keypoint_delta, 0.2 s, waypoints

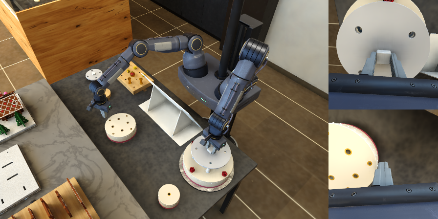R -355 1146 967, 0 100 0, -90 0 43, 0. L 240 1058 675, 0 100 0, -61 0 79, 29. Base. Camera 1235, 0 75 66, 100 0 0

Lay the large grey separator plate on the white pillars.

R501499501504500498496500502 L499500501519499477483499524 B500500500
